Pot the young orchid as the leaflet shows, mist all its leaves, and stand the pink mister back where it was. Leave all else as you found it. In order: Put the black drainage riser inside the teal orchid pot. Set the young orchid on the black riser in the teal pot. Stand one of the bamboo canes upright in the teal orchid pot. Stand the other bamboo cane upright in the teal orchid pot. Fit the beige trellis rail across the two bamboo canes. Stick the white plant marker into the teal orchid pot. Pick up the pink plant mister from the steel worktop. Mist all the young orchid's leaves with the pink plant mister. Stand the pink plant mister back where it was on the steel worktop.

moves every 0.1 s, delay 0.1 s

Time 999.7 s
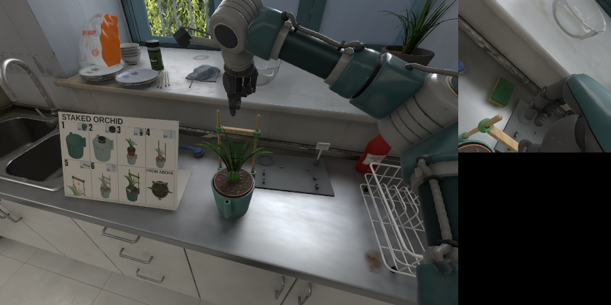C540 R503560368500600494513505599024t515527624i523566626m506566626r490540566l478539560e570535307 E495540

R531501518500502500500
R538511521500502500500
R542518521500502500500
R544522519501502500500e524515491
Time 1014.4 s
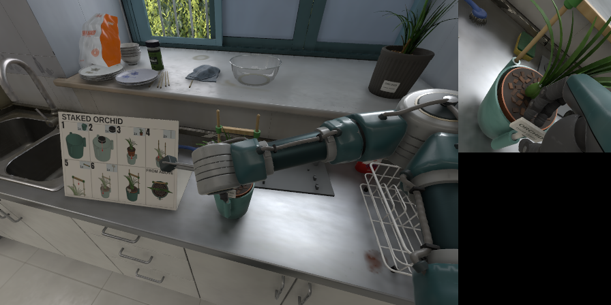C540 R497603333502600503524496597022t515528624i524565626m506565626r490540566l479539559e572540308 E495540

R498479492e500486496
R497477490
R496479488
R496484489
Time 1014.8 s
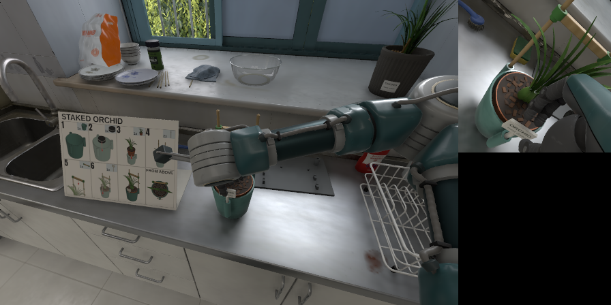C540 R497596330502600503524496597022t515528624i524565626m506565626r490540566l479539559e572536307 E495540

R497489492
R498493494
hold
hold
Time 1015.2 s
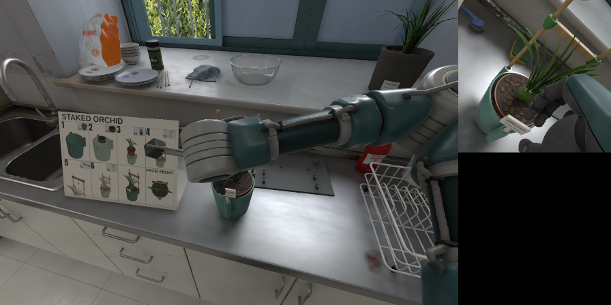C540 R496590327502600503523496597022t515528624i524565626m506565626r490540566l479539559e571533306 E495540

R499499499
hold
R499498499
R499493499e501493500
R499486499e501485500
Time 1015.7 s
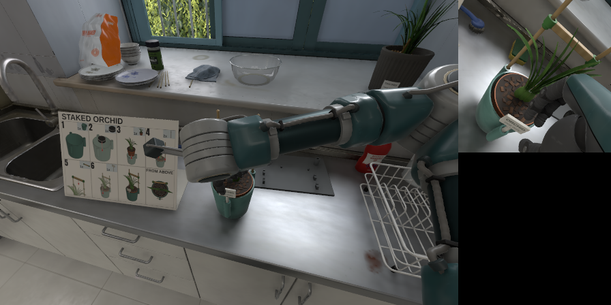C540 R496590327502600503523496597022t515528624i524565626m506565626r490540566l479539559e571533306 E495540

R499480499e501479500
R499475498e501477499
R499472499e501476499
R499474499e501477499
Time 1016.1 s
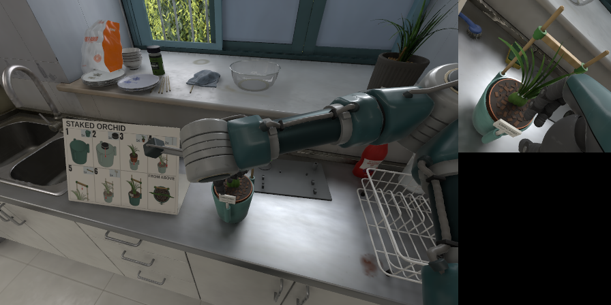C540 R496590327502600503523496597022t515528624i524565626m506565626r490540566l479539559e571532306 E495540

R499477499e501479500
R499478499e501479500
R499477499e501478500
R499477498e501478500
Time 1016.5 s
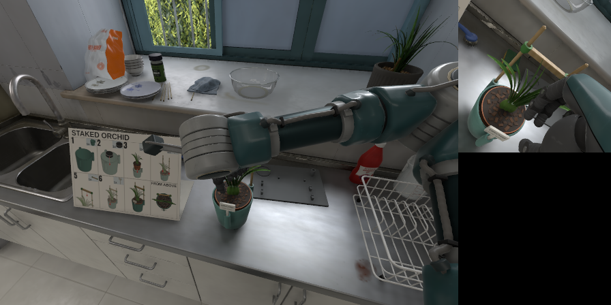C540 R496589327502600503524496597022t515528624i524565626m506565626r490540566l479539559e571532306 E495540

R499477498e501478500
R499478499e501478500
R499481499e501480500
R499487499e500485501
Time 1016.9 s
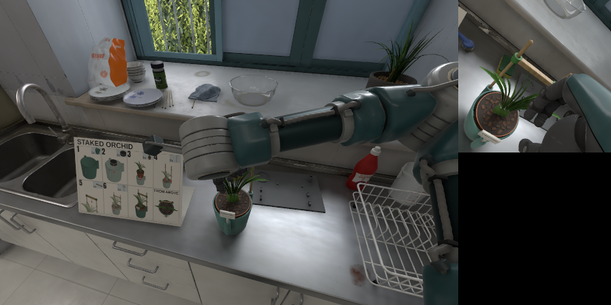C540 R496589327502600503523496597022t515528624i524565626m506565626r490540566l479539559e571531306 E495540

R499494498
hold
hold
hold
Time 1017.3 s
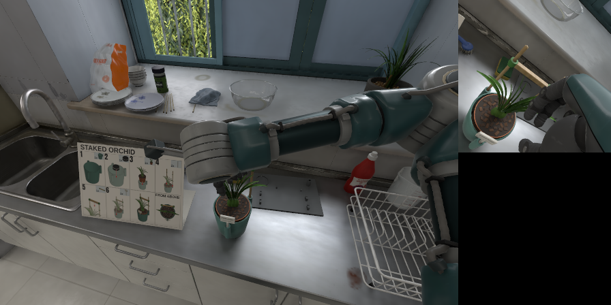C540 R496591326502600503523496597022t515528624i524565626m506565626r490540566l479539559e571533306 E495540

hold
hold
B500495492
B500486476
R501499499 B501475457
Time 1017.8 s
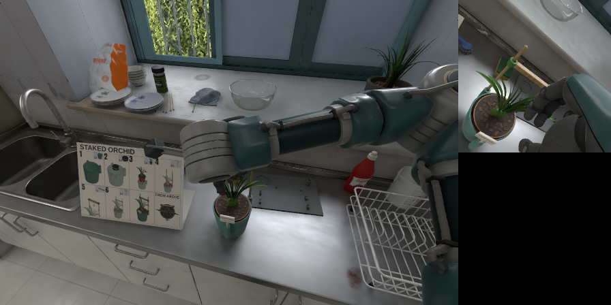C540 R496590326502600503523496597022t515528624i524565626m506565626r490540566l479539559e572533306 E495540

B500467443
B500462436
B499460434
B500464439
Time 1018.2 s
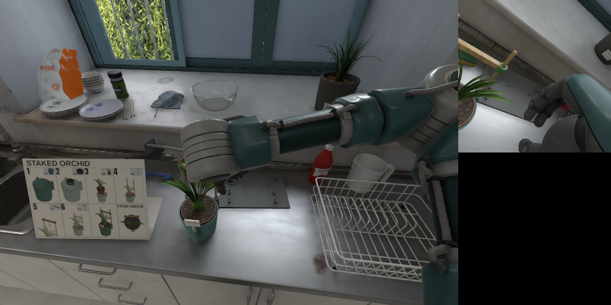C540 R496590327502600503524496597022t515528624i524565626m506565626r490540566l479539559e570533307 E495540

B500471449
B500480464
B500490482
hold
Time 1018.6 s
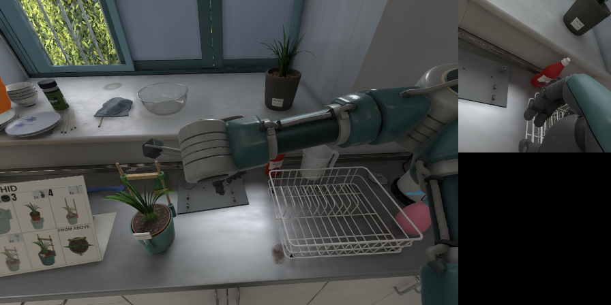C540 R495590326502600503523496597022t515528624i524565626m506565626r490540566l479539559e569532306 E495540

hold
hold
hold
hold
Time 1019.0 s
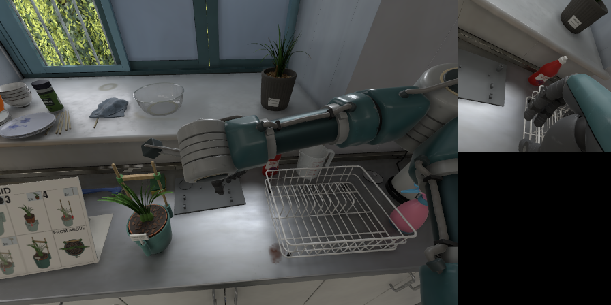C540 R496590327502600503523496597022t515528624i524565626m506565626r490540566l479539559e571533306 E496540

hold
hold
hold
E496500
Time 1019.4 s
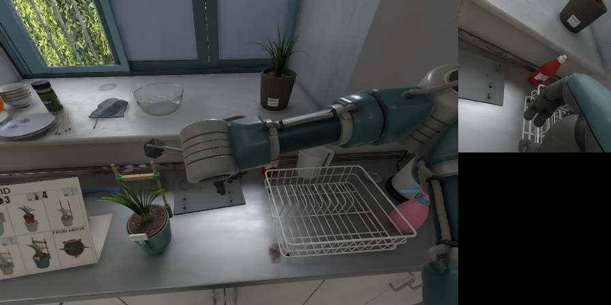C540 R496590327502600503523496597022t515528624i524565626m506565626r490540566l479539559e571533306 E495540

E477500
E446500
E412500
E386500
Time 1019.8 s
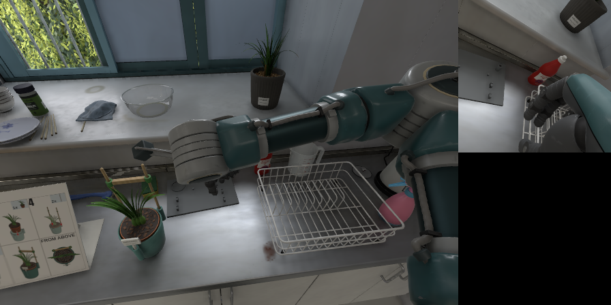C540 R483590325502600503511496599022t515528624i524565626m506565626r490540566l479539559e560533314 E488540

E375500
E381500
E403500
E438500
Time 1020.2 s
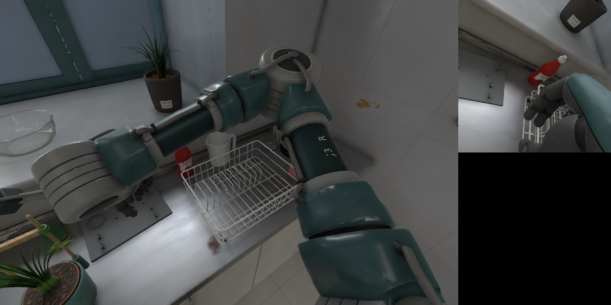C540 R442590309500600504467496594022t515528624i524565626m506565626r490540566l479539559e516533332 E462540

hold
hold
hold
hold
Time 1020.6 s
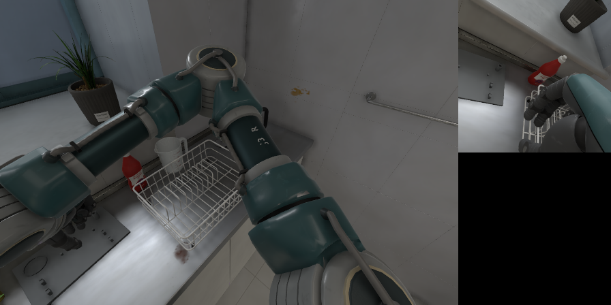C540 R426590295499600504447496585022t515528624i524565626m506565626r490540566l479539559e493533333 E450540

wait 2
R502502504502500499500t500498500i500502500m500502500
R504505511504499498500t500492500i500508500m500508500
R506510522506498497500t500487500i500513500m500513500
R509513531509498495500t500483500i500516500m500516500
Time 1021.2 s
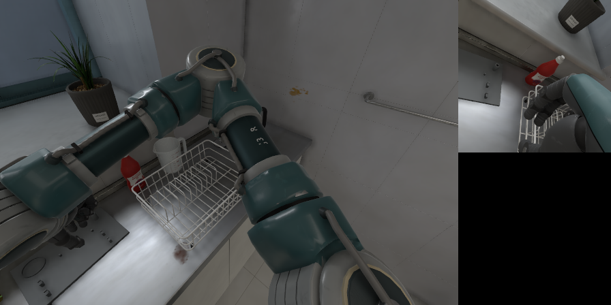C540 R426592298501600508446494584031t515524624i524570626m506570626r490540566l479539559e495534335 E450540

R512517539512498494500t500487500i500513500m500513500
R514519544514497493500e521504508
R517520546516496493500
R519519545517495493500
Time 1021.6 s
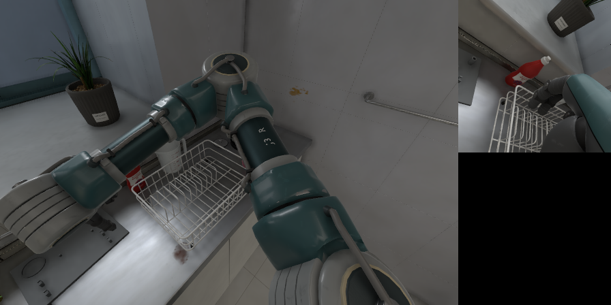C540 R431599314509597522443487581060t515509624i524585626m506585626r490540566l479539559e501536337 E450540

R521519544517495493500
R523519543517494494500e525507506
R526519542516493494500e530509506
R528518541516493494500e538522508
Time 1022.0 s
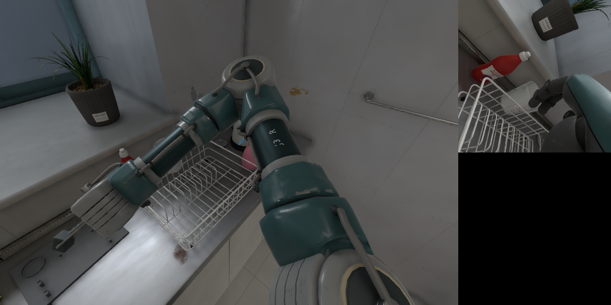C540 R440607335516587546435474571062t515508624i524585626m506585626r490540566l479539559e511539340 E450540

R530518540516492494500e547534507
R533518539516491494500e556538503
R535518538516491495500e560537497
R537517537516491495500
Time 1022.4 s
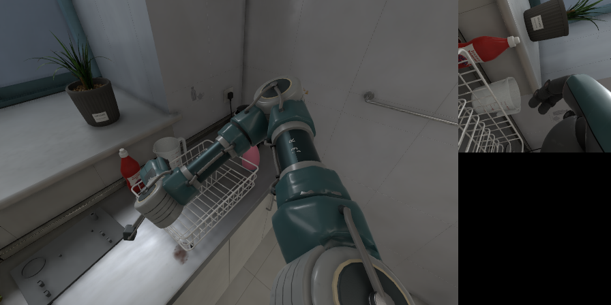C540 R453614354517573567424466556062t515508624i524585626m506585626r490540566l479539559e530551343 E450540

R539517536515490495500
R539516535514489495500
R541516534513489494500
R543516533513489493500
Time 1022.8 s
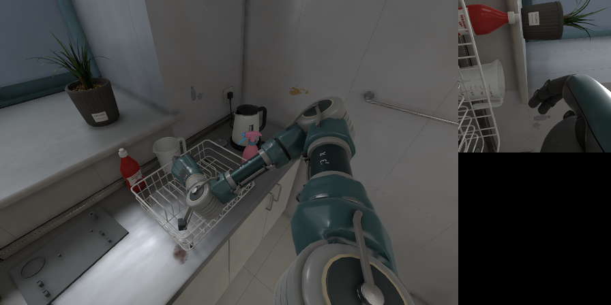C540 R469621371511555583415463536062t515508624i524585626m506585626r490540566l479539559e554559337 E450540

R544516532512489493500
R544515531511489493500
R545514530511490493500
R546514530511490492500
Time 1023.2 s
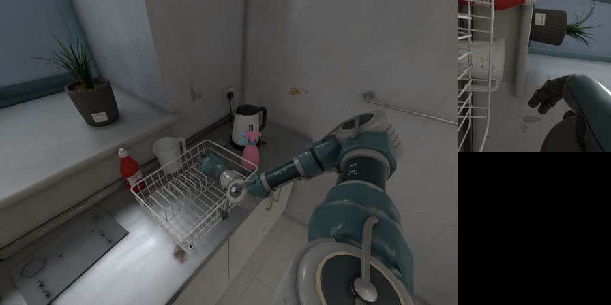C540 R487627385502539592407468516062t515508624i524585626m506585626r490540566l479539559e572561328 E450540

R546514529510489491500e513497490
R547514528509489490500e507497495
R548513526509489490500e502498499
R547511525509490490500
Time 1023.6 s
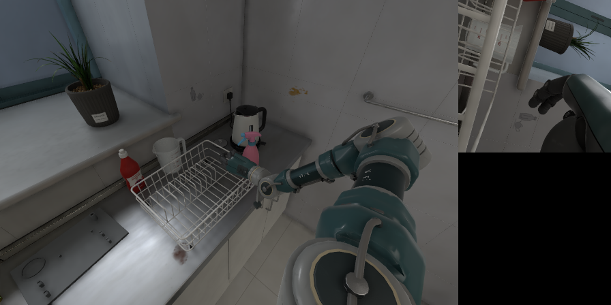C540 R507634399492525596402480497062t515508624i524585626m506585626r490540566l479539559e578561323 E450540

R542509522508491490500
R536507519507492491500
R526505513505494494500
R516502507503497496500e494506504
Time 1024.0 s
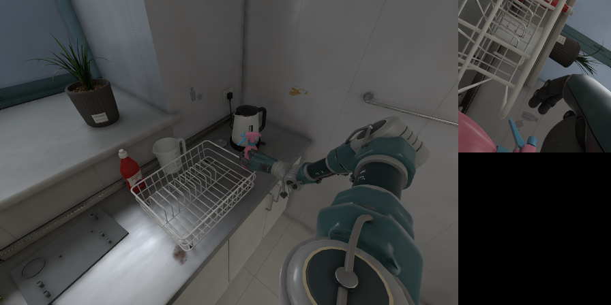C540 R526639409481516597402496482062t515508624i524585626m506585626r490540566l479539559e576562324 E450540

R507500502
R502499500501500499500
R500498499
hold
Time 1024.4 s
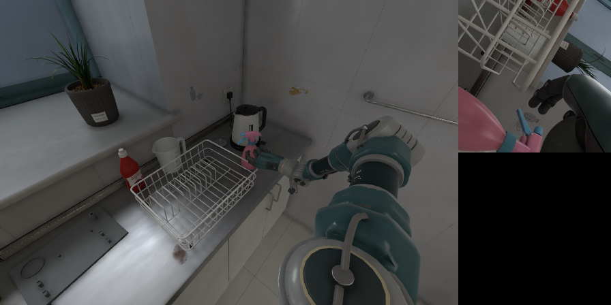C540 R530639411479514597402500479062t515508624i524585626m506585626r490540566l479539559e575562325 E450540

Rt501501500i497495500m498508500
Rm498518500
Rm499518499
Rm500518498
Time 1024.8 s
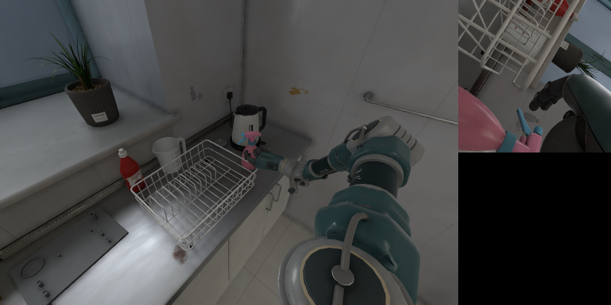C540 R530639411479514597402500479065t515509624i521581626m504598626r490540566l479539559e575562325 E450540

Rm500518496
Rm500515496
Rm500512497
Rm500508498
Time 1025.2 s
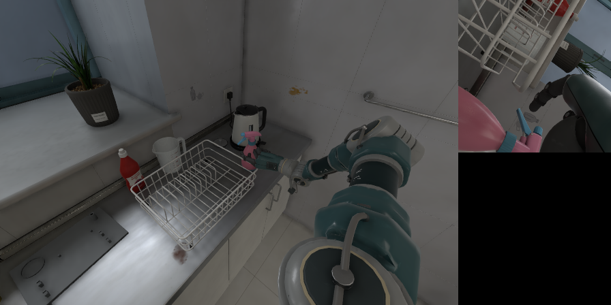C540 R530639411479514597402500479075t515509624i521581626m504619622r490540566l479539559e575562325 E450540

Rm500506499
Rm500505499
Rm500504499
R500499498
hold
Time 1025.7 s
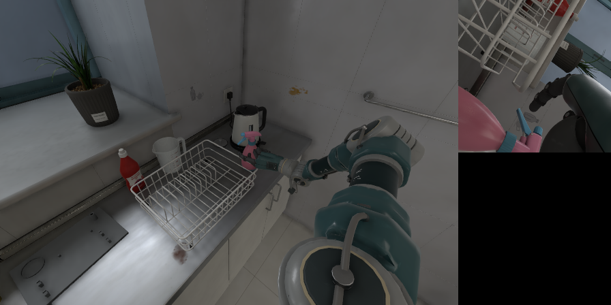C540 R530639411479514597402500479080t515509624i521581626m504628620r490540566l479539559e575562325 E450540

R500499499
R500499502
R499500505
R499501511500501500500
R499502516500502500500
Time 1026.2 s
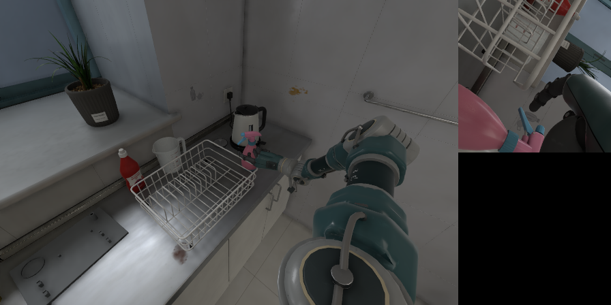C540 R530639415480514597402500479080t516510624i521581626m504629620r490540566l479539559e573563327 E450540

R498503519e482512510
R498503520500501500500e482514510
R498504519e482516509
R496501519e482516508
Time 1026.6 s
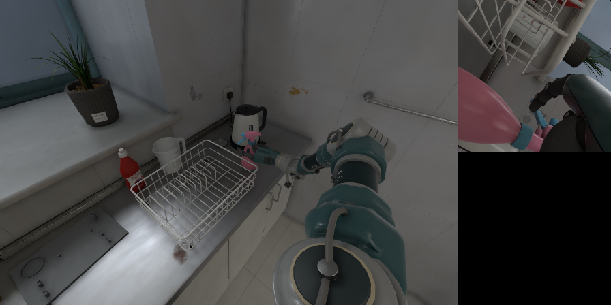C540 R530641423481514597402500481080t516510624i521581626m504629620r490540566l479539559e568566329 E450540

R497501516e484517507
R497501514
R498501511
R498500508
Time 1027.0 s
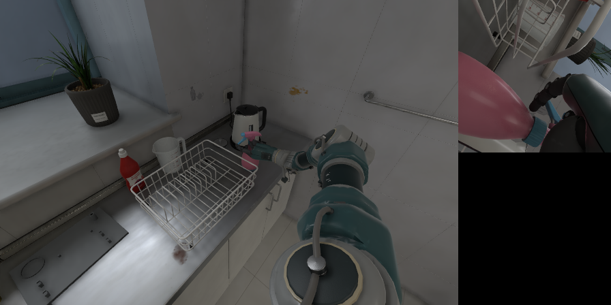C540 R528642430481514597402500481080t516510624i521581626m504629620r490540566l479539559e562572332 E450540

R499499505
R499499502
hold
hold
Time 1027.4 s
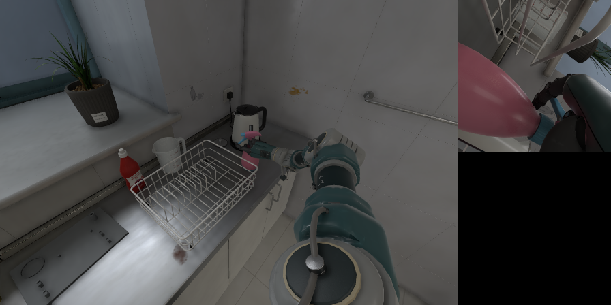C540 R528643433481514597402500481080t516510624i521581626m504629620r490540566l479539559e558575333 E450540

hold
hold
hold
R499497497
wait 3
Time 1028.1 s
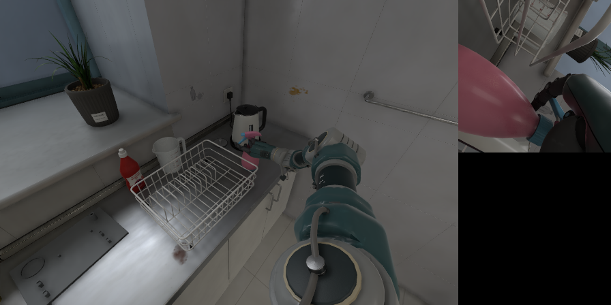C540 R528642433481514597402500481080t516510624i521581626m504629620r490540566l479539559e559574333 E450540

Rt502516500i500488500
Rt502523501i502489501
R500498498t502526499i501484498
Rt503525497i501483496
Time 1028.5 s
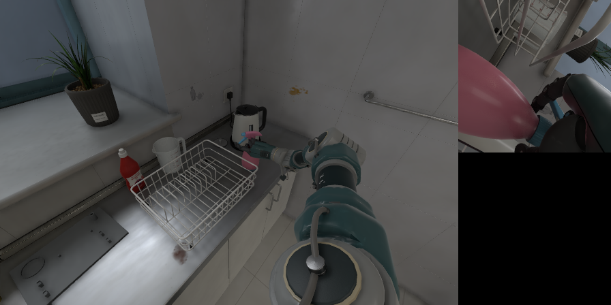C540 R528642433481514597402500481060t517526625i522573626m504629620r490540566l479539559e559574333 E450540

Rt503529493i500483496
Rt503532490i500483496
Ri500483496
Rt502527490i499480495
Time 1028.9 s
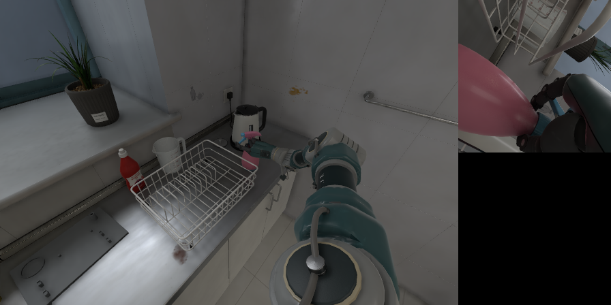C540 R528642433481514597402499481052t519534626i524575627m504629620r490540566l479539559e559574333 E450540

Rt502525490i498478494
hold
Rt502524491i498477495
hold
